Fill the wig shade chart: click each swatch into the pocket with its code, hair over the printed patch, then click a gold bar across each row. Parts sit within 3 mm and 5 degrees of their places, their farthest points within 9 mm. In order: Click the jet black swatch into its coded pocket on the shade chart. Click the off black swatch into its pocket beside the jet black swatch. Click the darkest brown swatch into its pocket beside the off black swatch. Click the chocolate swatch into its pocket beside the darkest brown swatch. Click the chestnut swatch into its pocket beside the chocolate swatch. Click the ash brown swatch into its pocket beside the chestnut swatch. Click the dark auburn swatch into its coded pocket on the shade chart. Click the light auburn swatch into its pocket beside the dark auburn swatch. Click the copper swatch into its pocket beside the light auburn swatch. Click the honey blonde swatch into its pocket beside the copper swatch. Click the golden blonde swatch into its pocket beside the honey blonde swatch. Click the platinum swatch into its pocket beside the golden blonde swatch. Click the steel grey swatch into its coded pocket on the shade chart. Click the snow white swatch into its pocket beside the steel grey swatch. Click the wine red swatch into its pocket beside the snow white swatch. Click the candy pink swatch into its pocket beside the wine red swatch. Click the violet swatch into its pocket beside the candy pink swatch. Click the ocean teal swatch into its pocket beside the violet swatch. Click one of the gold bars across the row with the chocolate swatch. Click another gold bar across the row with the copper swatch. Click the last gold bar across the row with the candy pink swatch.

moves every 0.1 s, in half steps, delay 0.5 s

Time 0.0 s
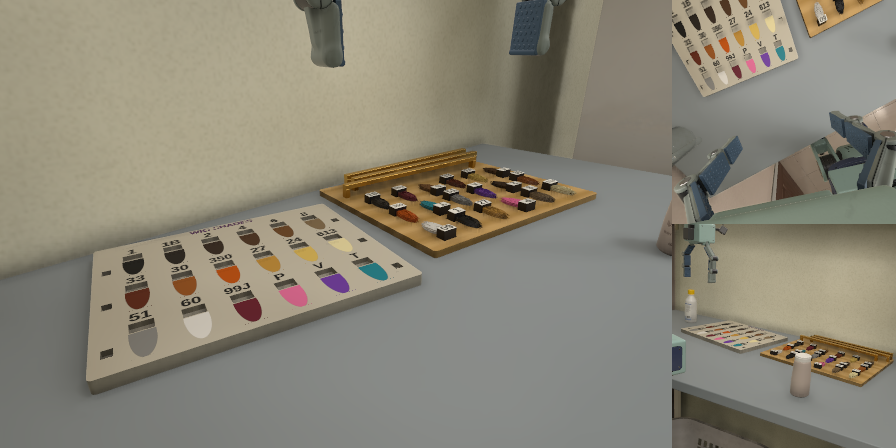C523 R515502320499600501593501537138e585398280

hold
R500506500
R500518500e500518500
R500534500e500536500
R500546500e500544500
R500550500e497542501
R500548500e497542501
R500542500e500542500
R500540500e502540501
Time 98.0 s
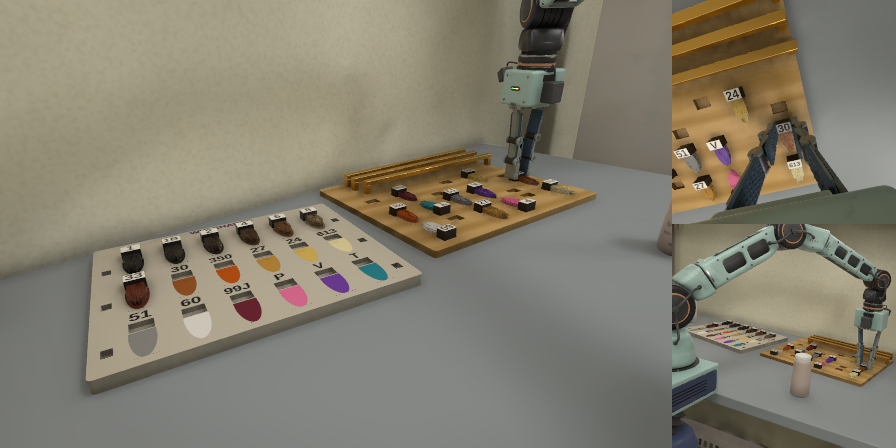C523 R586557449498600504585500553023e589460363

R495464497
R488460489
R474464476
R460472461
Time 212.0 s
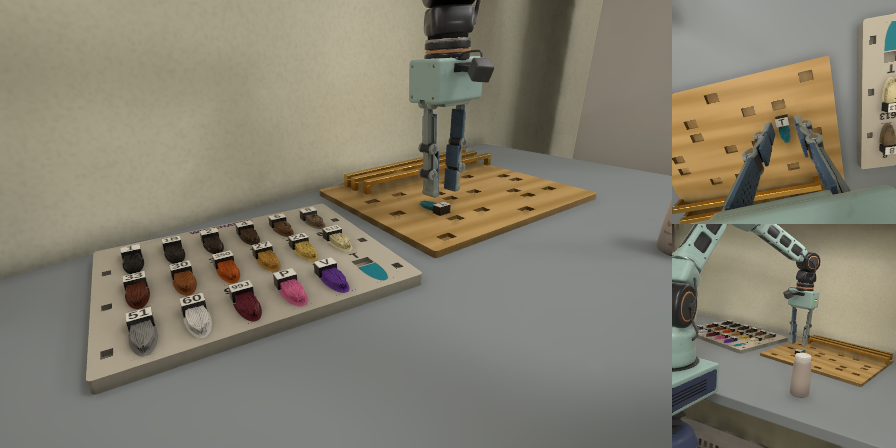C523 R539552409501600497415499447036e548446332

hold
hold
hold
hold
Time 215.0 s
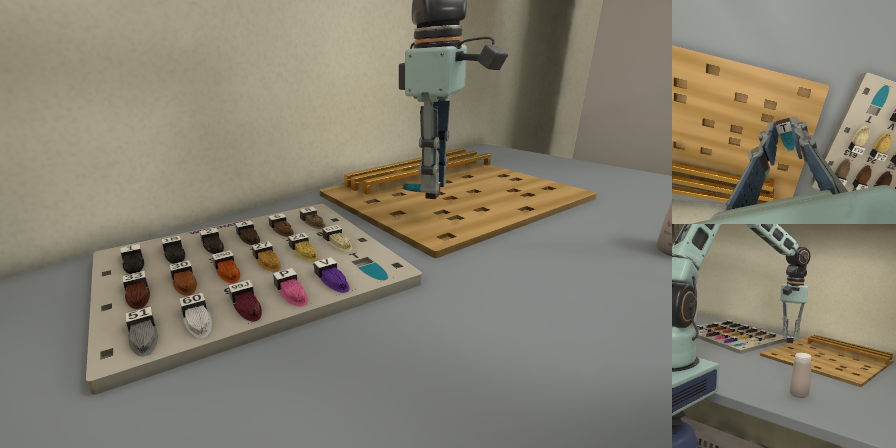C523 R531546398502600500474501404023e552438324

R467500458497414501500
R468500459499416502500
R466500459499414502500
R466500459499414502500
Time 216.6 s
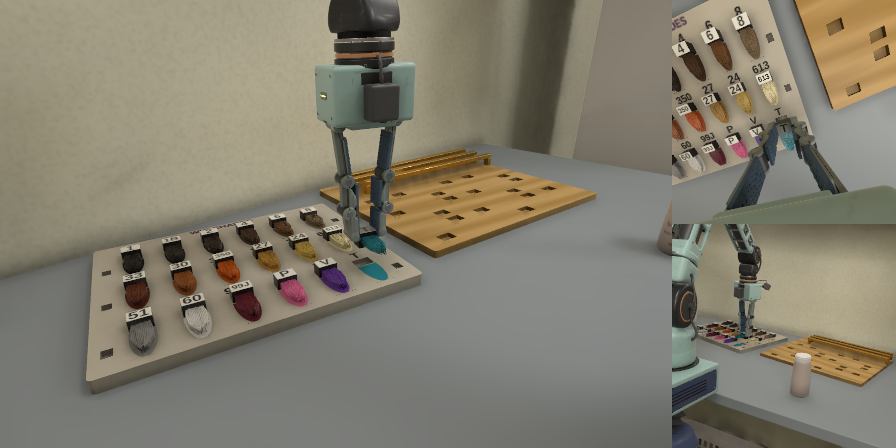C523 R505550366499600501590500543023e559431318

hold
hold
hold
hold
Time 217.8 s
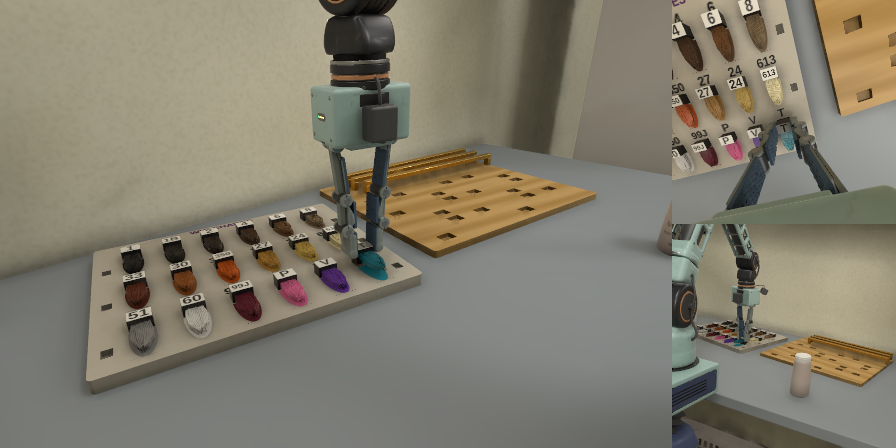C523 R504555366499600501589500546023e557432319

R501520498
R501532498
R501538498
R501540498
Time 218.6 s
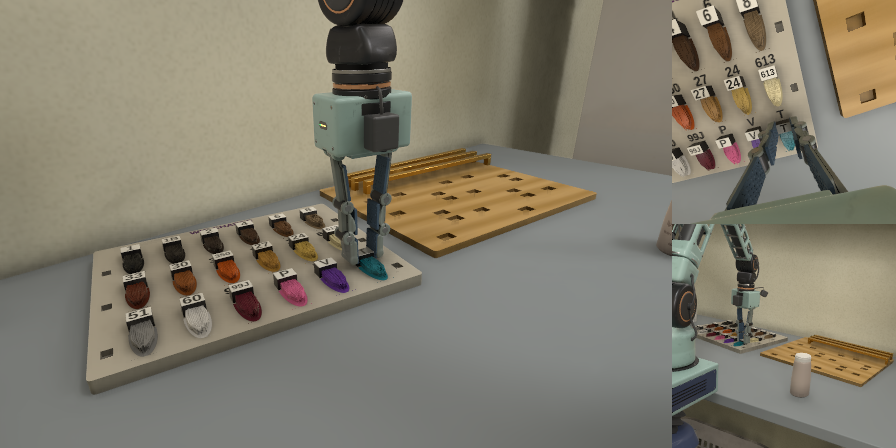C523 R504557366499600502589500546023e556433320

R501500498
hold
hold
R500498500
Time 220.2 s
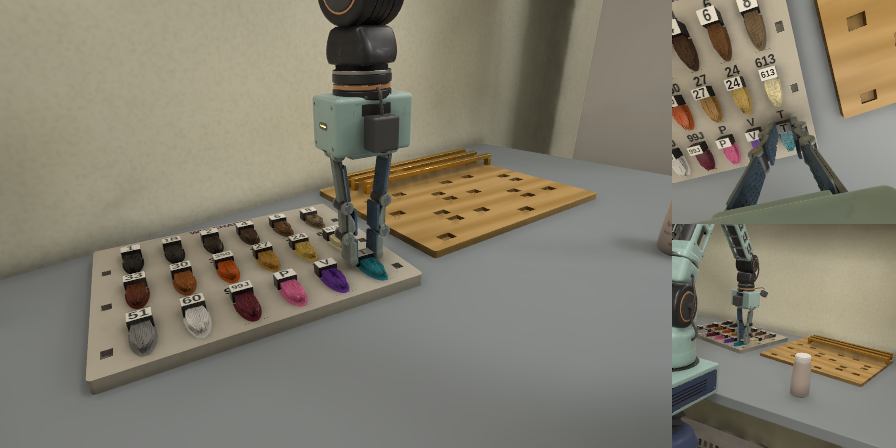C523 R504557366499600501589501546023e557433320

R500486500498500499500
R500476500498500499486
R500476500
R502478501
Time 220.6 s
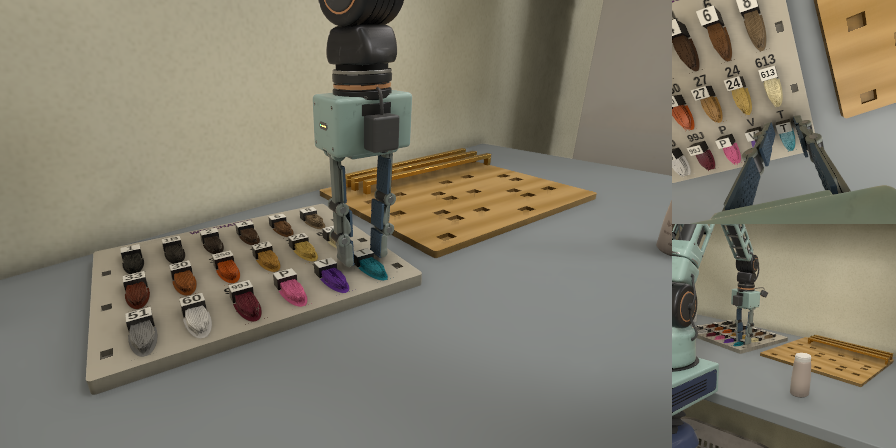C523 R504557366499600501589501546036e557433320

R509474505500504500500
R520472514500512500500
R537476528500520500500
R554482543498530499500
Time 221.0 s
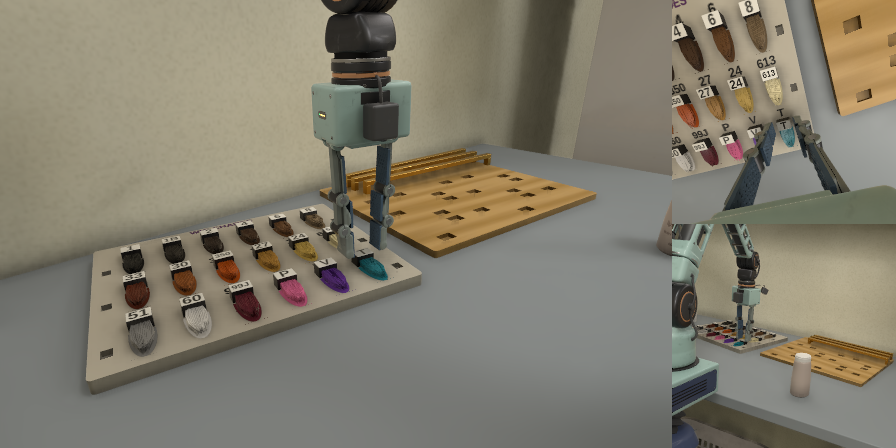C523 R504552366499600501589501546024e558432319

R572490560498544499500
R579496571500550500500
R576500576500552500500
R563500580501554498500
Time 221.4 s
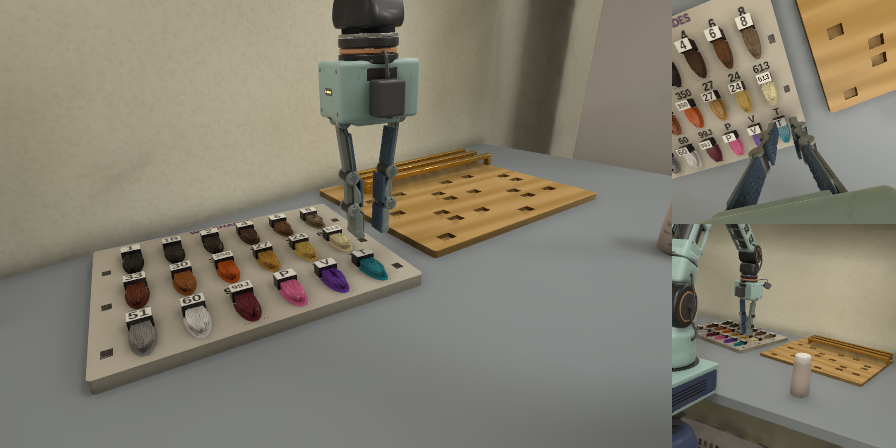C523 R509547369499600501592501539022e562429317

R547500582501554498500
R535500587501554498500
R521502588500552500500
R504502594500552500500
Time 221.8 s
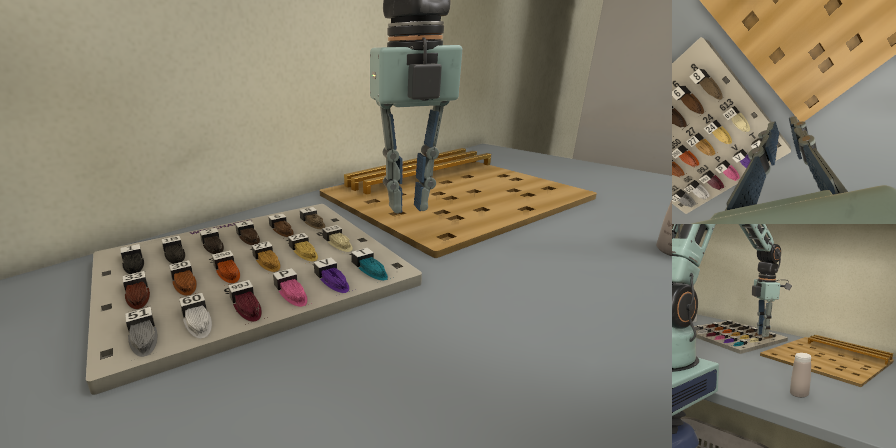C523 R525545384499600500600501504022e566429321

R488502597501552498500
R476502602503554499500
R464502604502554501500
R460500597502548501500
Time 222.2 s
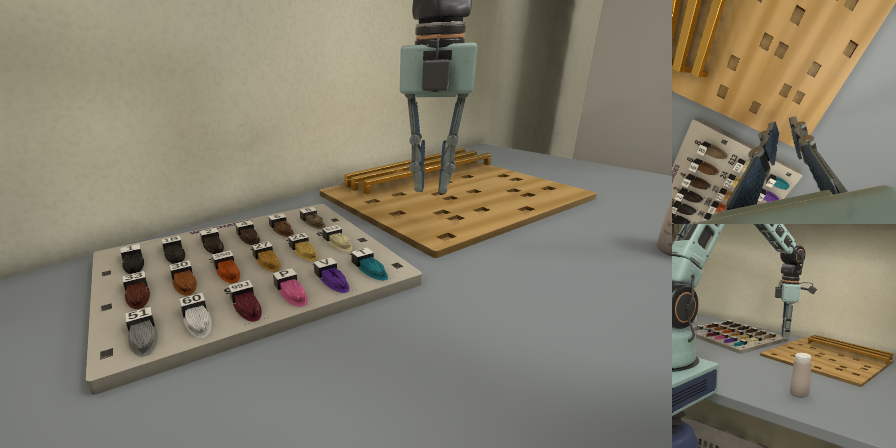C523 R533545402499600500593501464022e564435331

R463502580503540499500
R470502561504530500500
R479502536503518502500
R489500519
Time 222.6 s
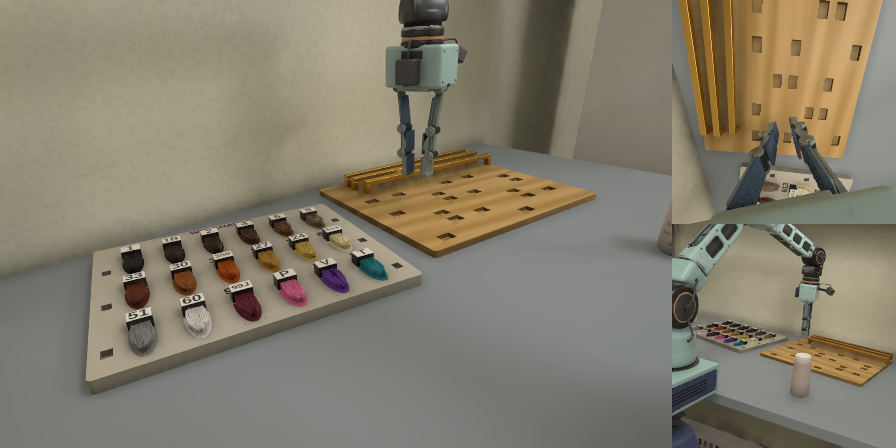C523 R528545424500600500571500430022e557451345

R496500507502502501500
hold
hold
hold
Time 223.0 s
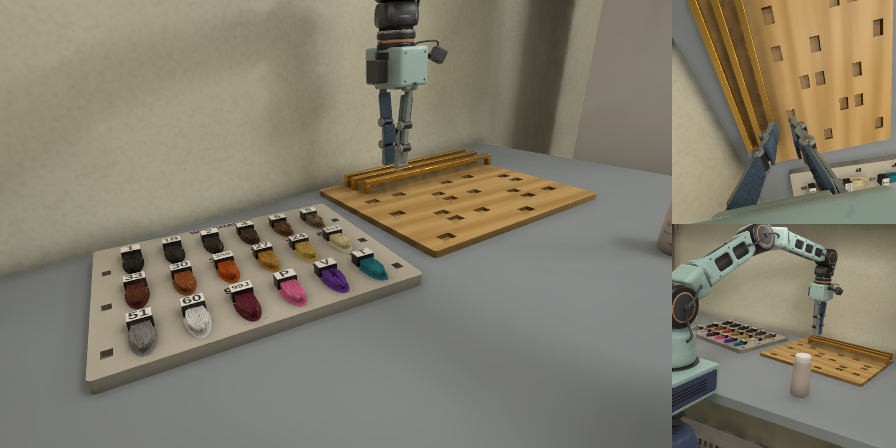C523 R522546437500600500553500415022e554468356

hold
hold
hold
hold
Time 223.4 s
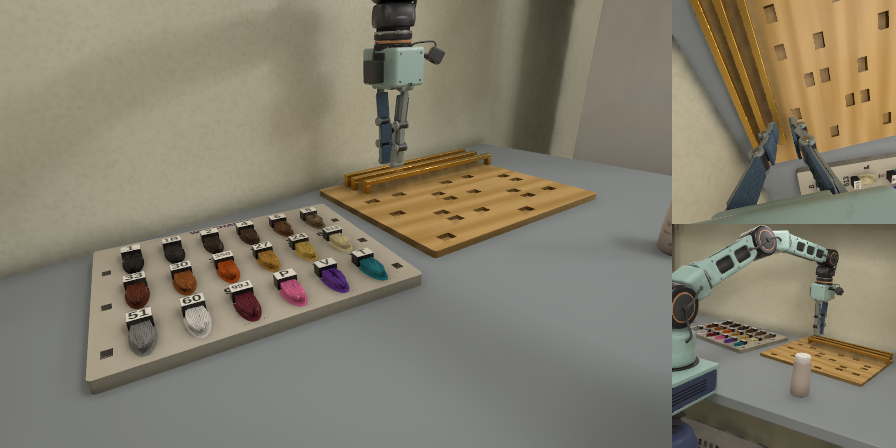C523 R522546438500600501552501415022e554469356

hold
B500498500
B501493499
B502485499
B504478499
B504477499
B503482499
B501491499
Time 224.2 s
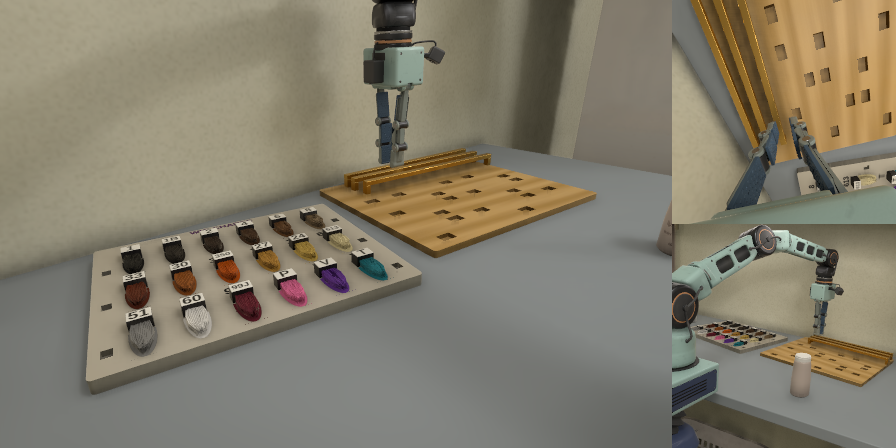C523 R522546438500600501553501415022e555468357

R498500499
hold
hold
R500500500
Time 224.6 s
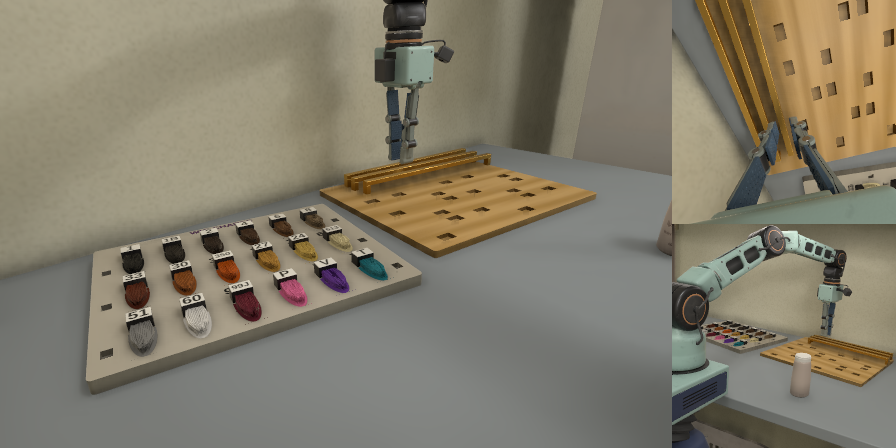C523 R529546446500600501552501415022e561469364

hold
hold
R517504510
R535510523
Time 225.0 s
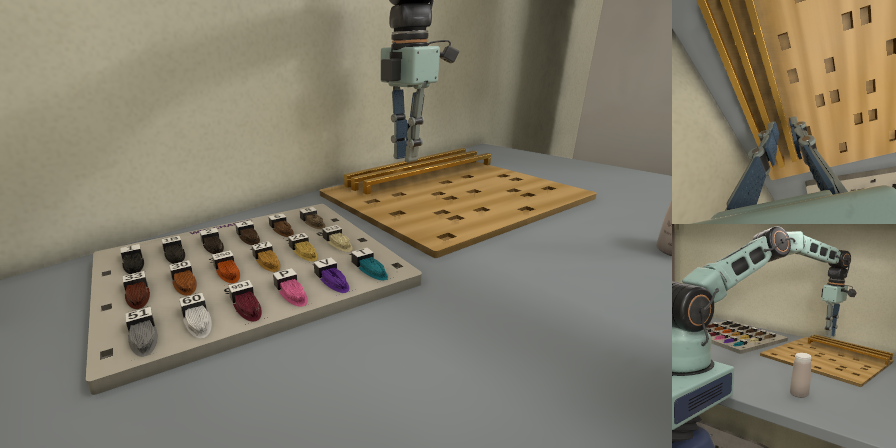C523 R530546446500600501552501415022e562469364

R557518537
R566522542
R556522535
R535518523
R515516511500502500500
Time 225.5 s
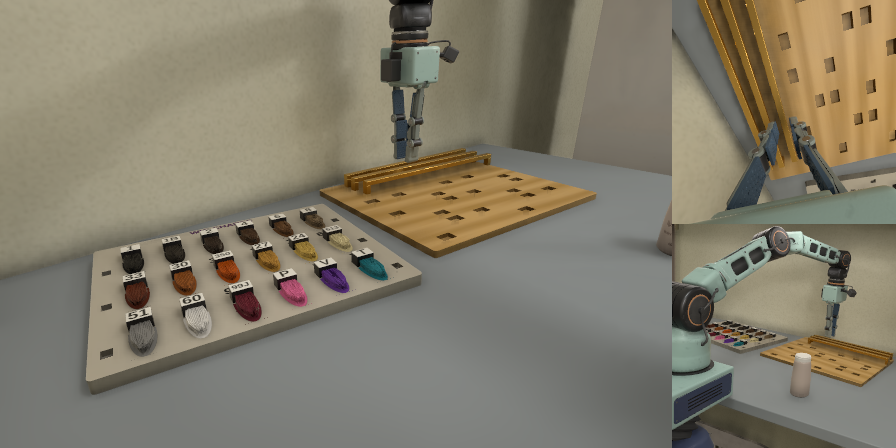C523 R532547448500600501552501415022e563470366

R505518503
R500514500
R498508499
hold
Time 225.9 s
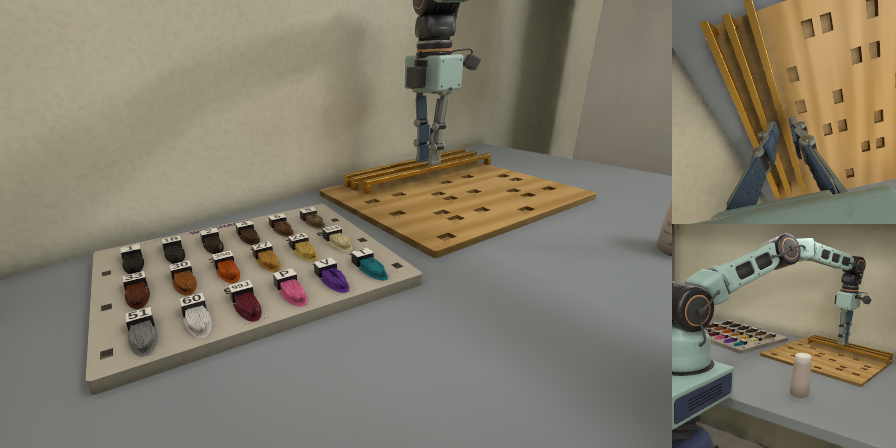C523 R544551456500600501552501415022e569475371

hold
R500500500500500500478
hold
hold
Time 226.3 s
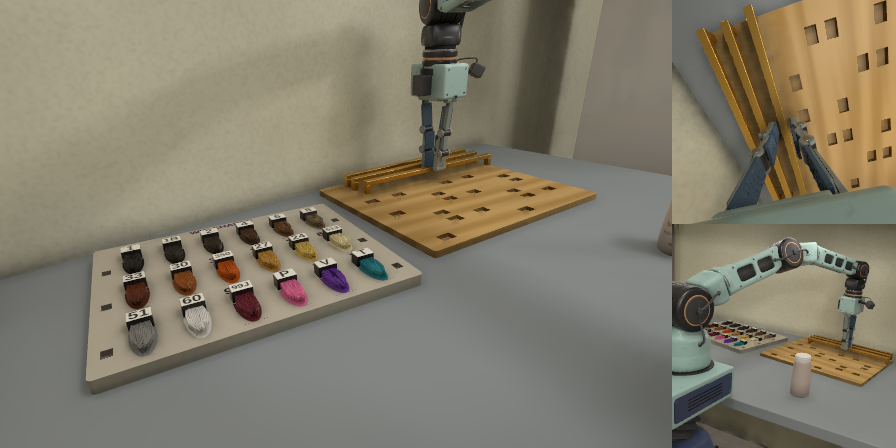C523 R545554456500600501551501414022e569476372

hold
hold
hold
hold
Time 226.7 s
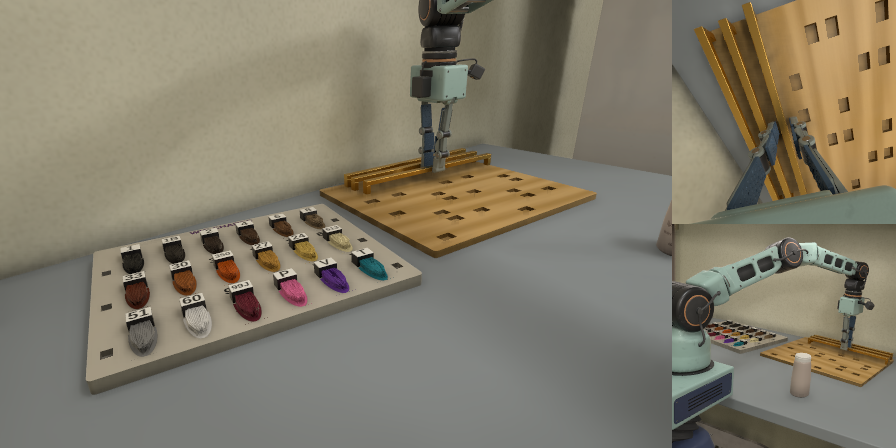C523 R545555456500600501551501414020e569476372

hold
R500490500
R500478500
R497468498
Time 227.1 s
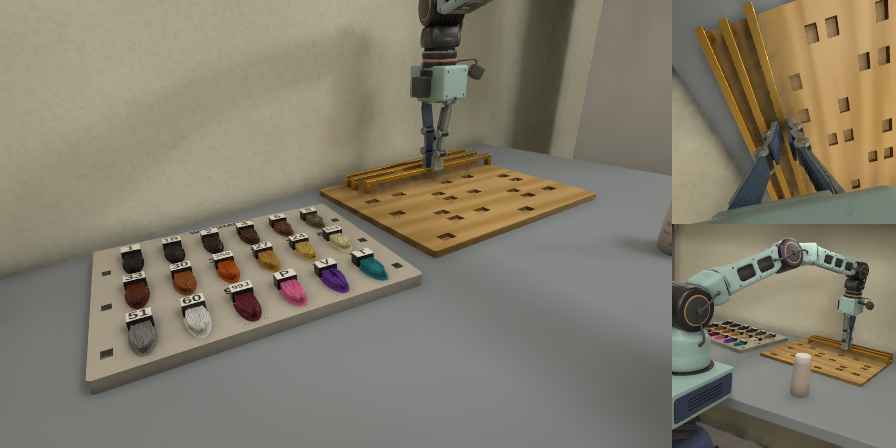C523 R545555456500600501551501414011e569476372

R489464491
R473468478
R461476464
R443486451
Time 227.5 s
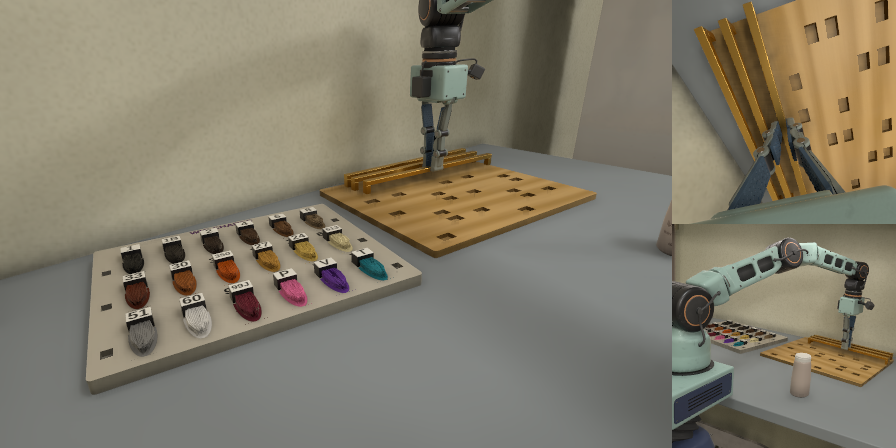C523 R545553456500600501551501414011e570475372

R431492440
R423496433500502500500
R425498434
R425500434
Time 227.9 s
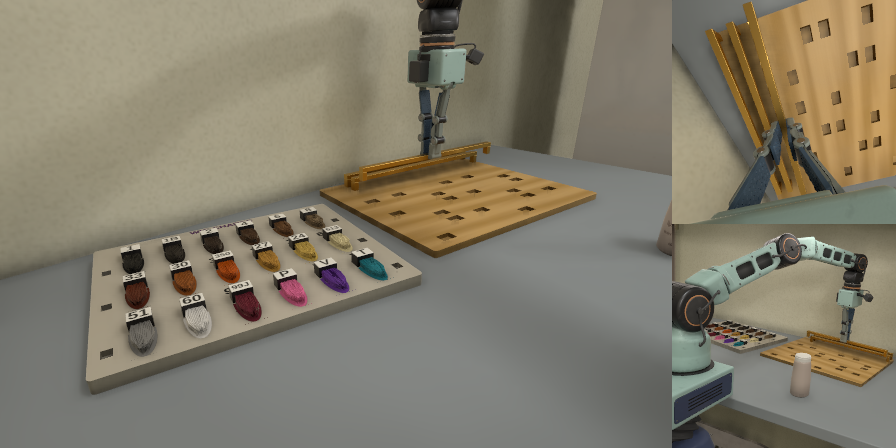C523 R541547453499600501551501414011e567470368

R424500436
R422500435500502500500
R425498434
R425500434
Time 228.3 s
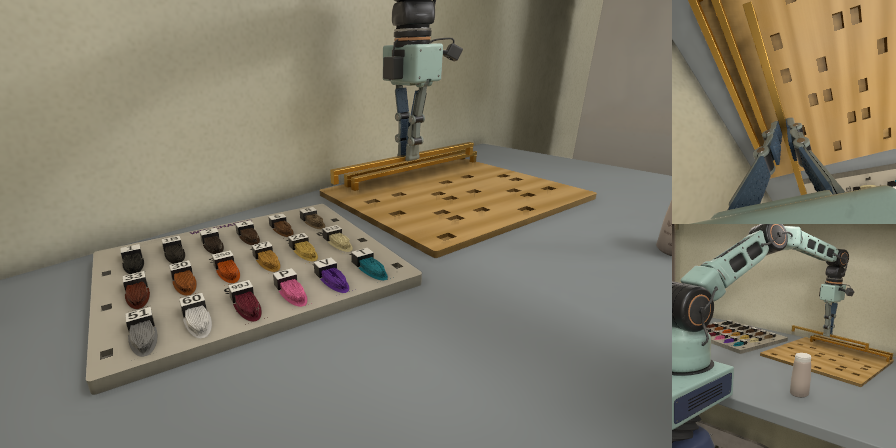C523 R526545440500600501550501414011e559461358

R426500437499502502500
R424500436
R425498434
R423498433
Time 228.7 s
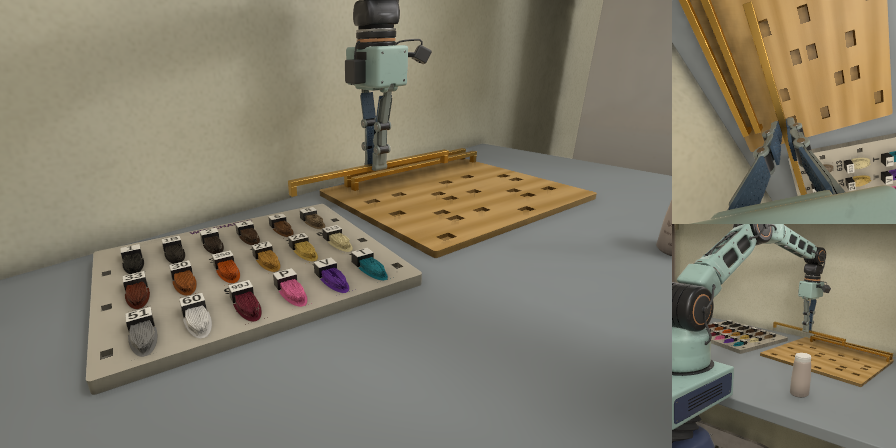C523 R507545424500600501550501413011e551458349

R422500435500502500500
R424500436
R427502435
R424502436499502502500
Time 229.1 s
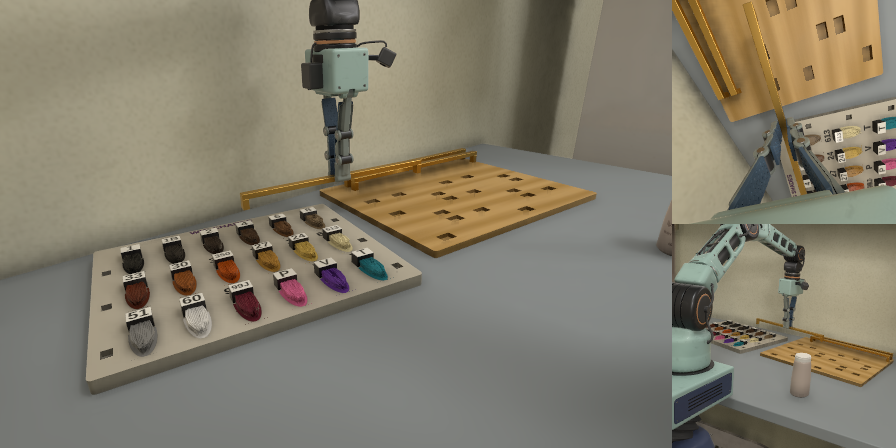C523 R493545412499600501549501413011e545458341

R426506437
R439512446
R454520460500500500500
R470524476
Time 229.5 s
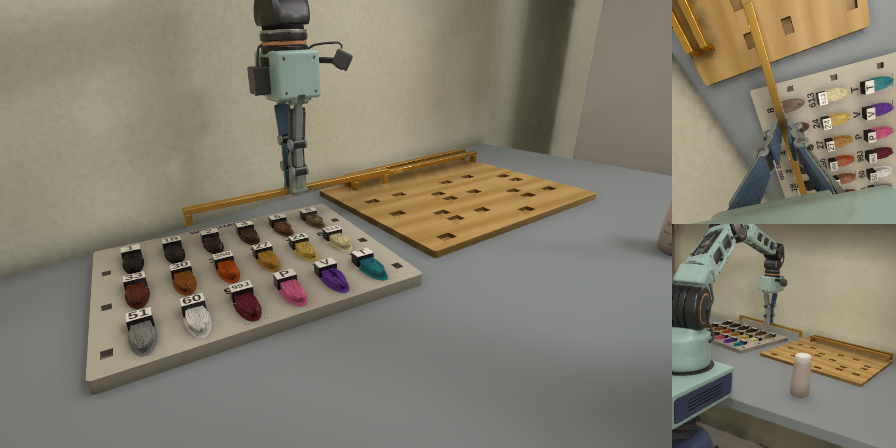C523 R476545397499600501548501412011e538462335

R483524486
R494518494
R498512499
R500508500
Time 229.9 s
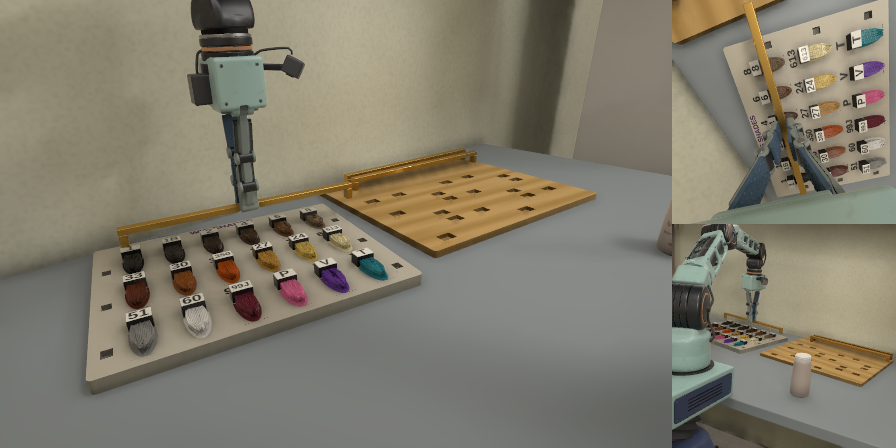C523 R462547384499600501547501412011e531469331

R502504501
R502500501500502500500
hold
hold
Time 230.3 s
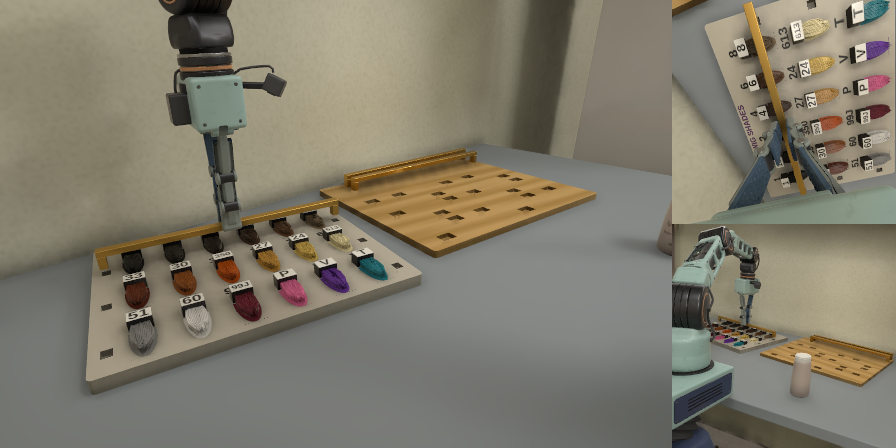C523 R458552382499600501547501412011e530472331

R500500500
hold
hold
R500500500
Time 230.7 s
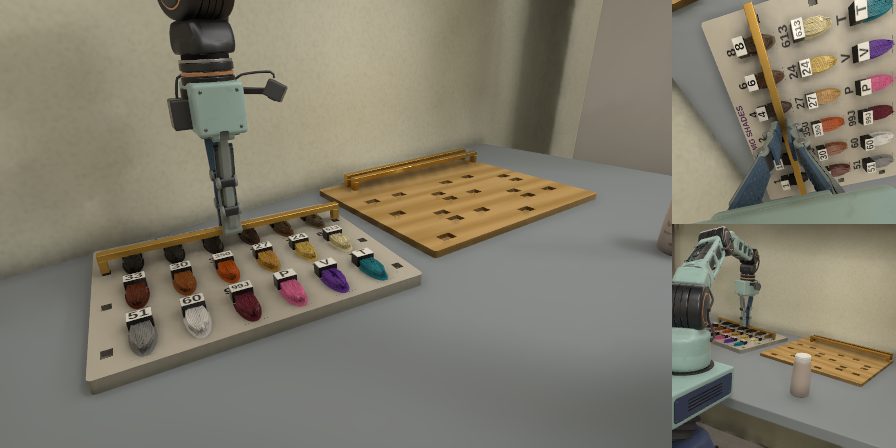C523 R458553382499600501546501411011e530472331

R500502500
R500504500
R500506500
R500512500
R500516500
R500512500
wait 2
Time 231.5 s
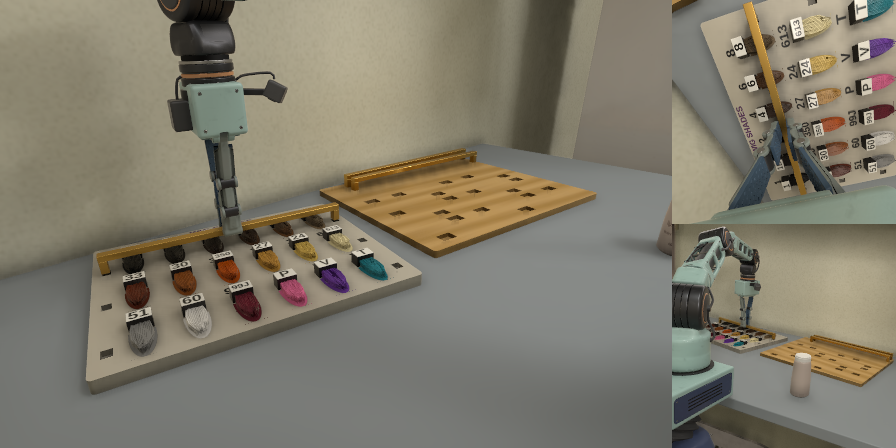C523 R458553382499600501546501411011e530472331

R501524498
R503540499
R503548499
R503550499
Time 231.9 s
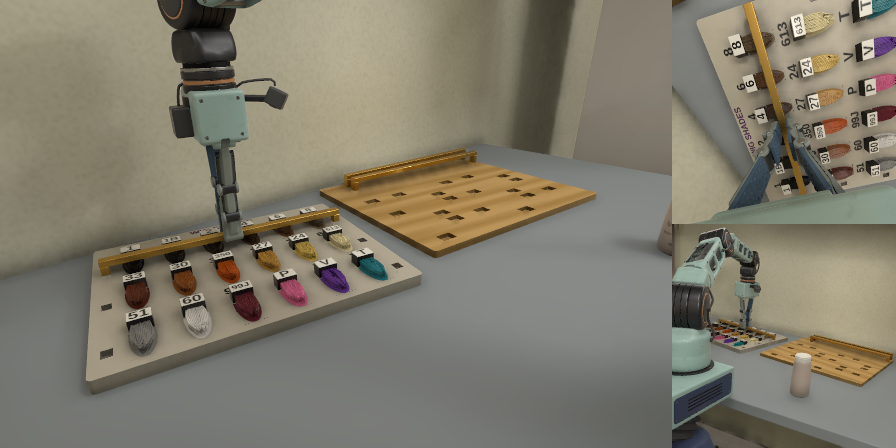C523 R458555382499600500546501411011e530473331

R503540499498500496500
R501526498
R500512500
R500502500
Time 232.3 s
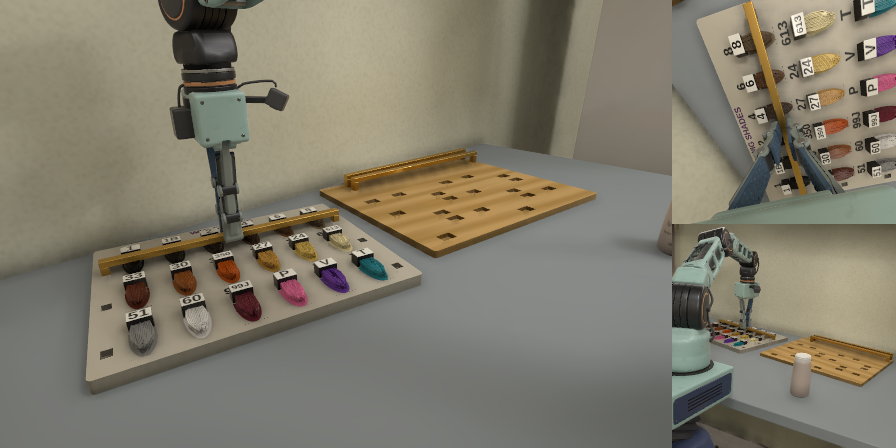C523 R458555382498600502546503411011e529472331

R500500500
hold
hold
R500498500
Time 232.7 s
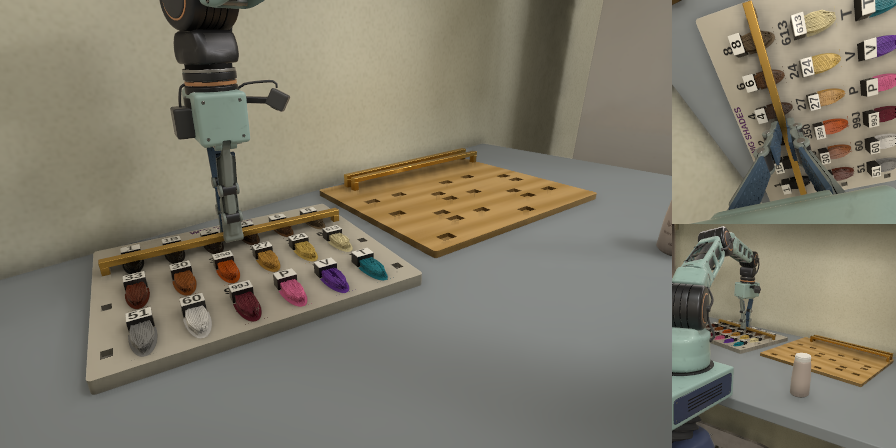C523 R458555382498600501546502411011e530472331

R500496500
hold
hold
R500496500501500498510
R500496500501500498506
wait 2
R501498498
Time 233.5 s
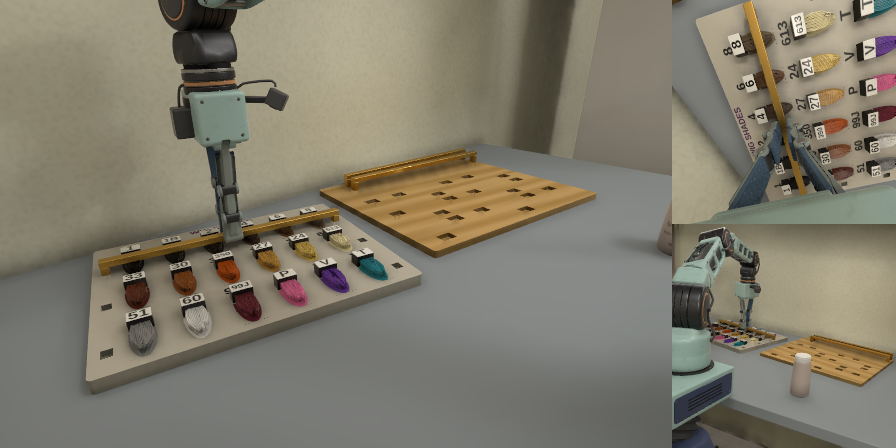C523 R458555382499600500546501411011e530472331

R501486498
R500480500500500500505
R502480501
R502482504
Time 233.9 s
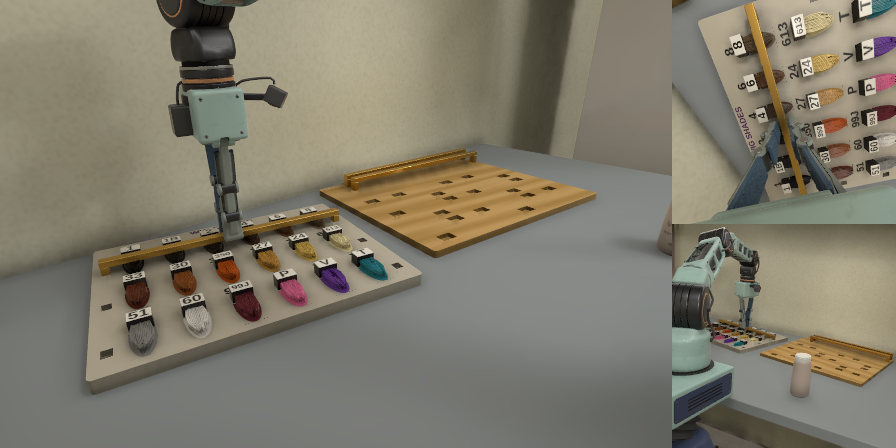C523 R458555382499600501546501411017e530472331

R507478508
R514478520500498500500
R527480534
R540486551500498500500
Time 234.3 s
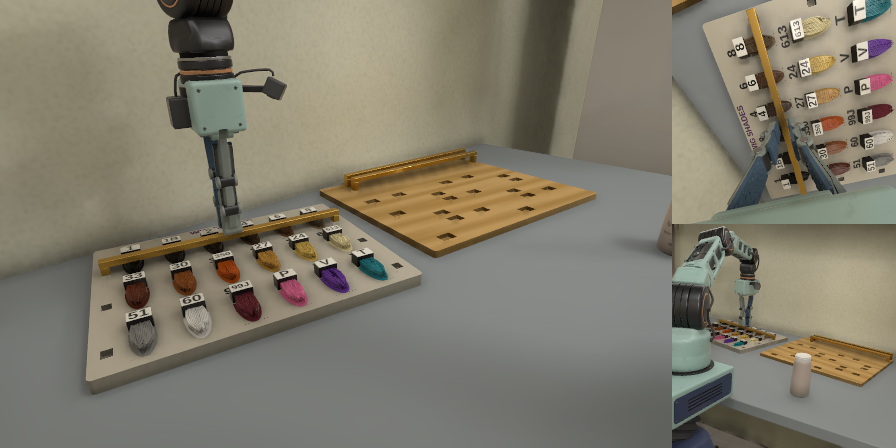C523 R458551382499600501546501411022e530471331

R554492566500498500500
R564496578500496500500
R565498579
R564500578500498500500
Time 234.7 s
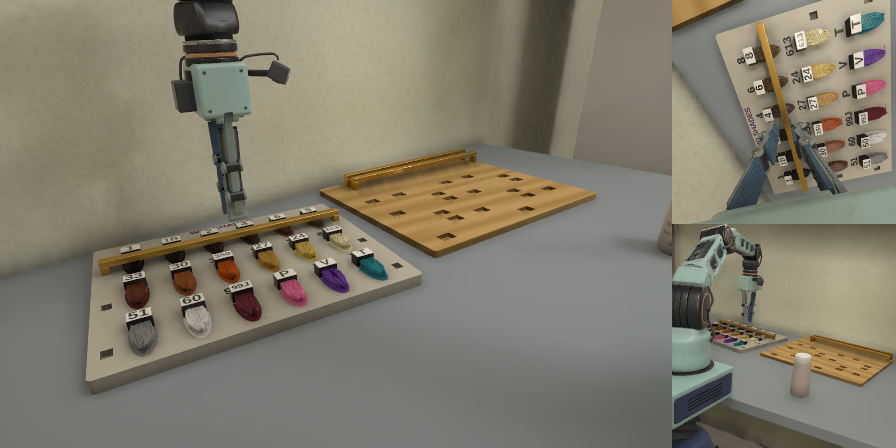C523 R462547386499600501547501412022e532469333

R564502578500496500500
R564502581
R563500580501496498500
R557500570
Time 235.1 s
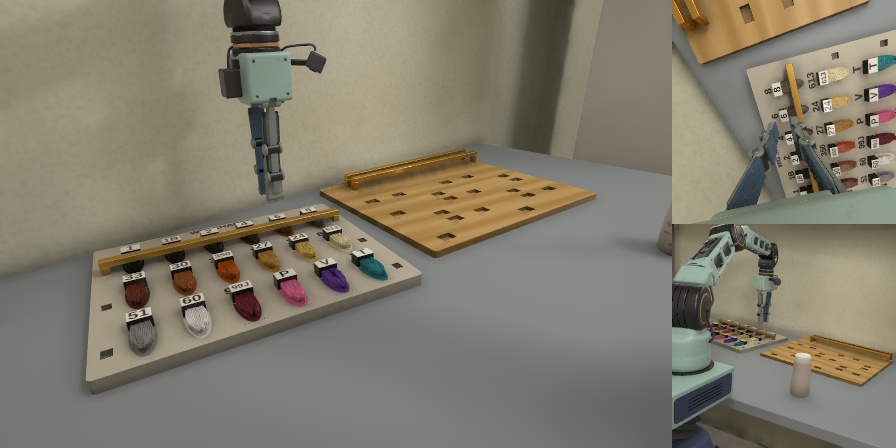C523 R475545402499600501549501413022e538467340

R548502557500498500500
R531502539
R517504523
R507502511
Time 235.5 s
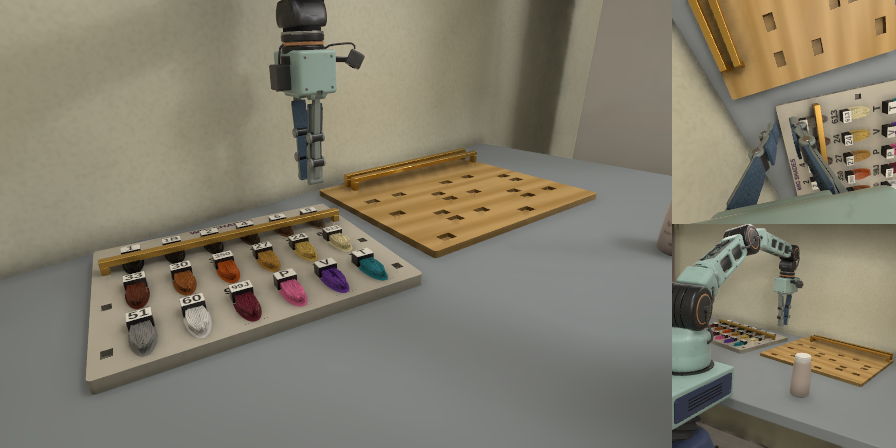C523 R489545419499600501551501414022e544470350

R504502505
hold
hold
hold
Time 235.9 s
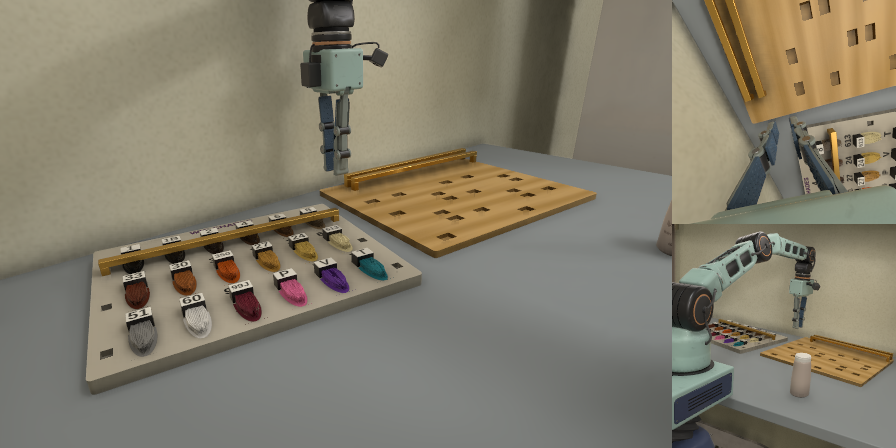C523 R496546428499600500552501415022e548474357

hold
hold
hold
hold
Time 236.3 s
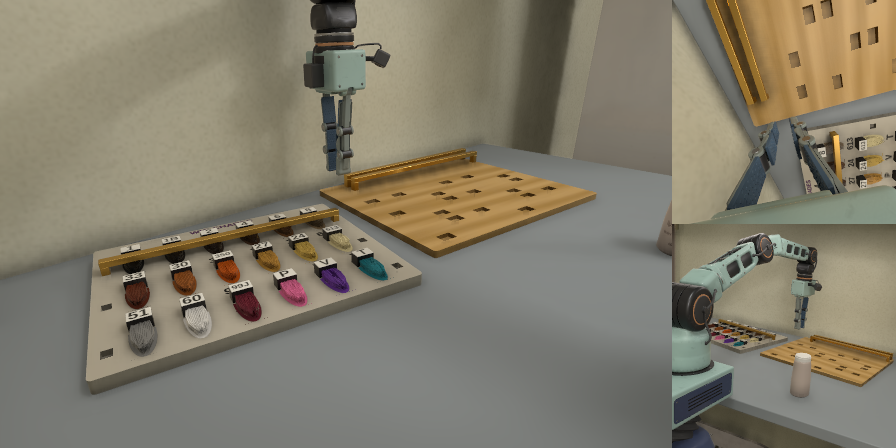C523 R497546429499600501552501415022e548474357

hold
B500499500
B500494500
R500500500 B500487500
B500480500
B500475500
B500471500
B501468501
B501466501
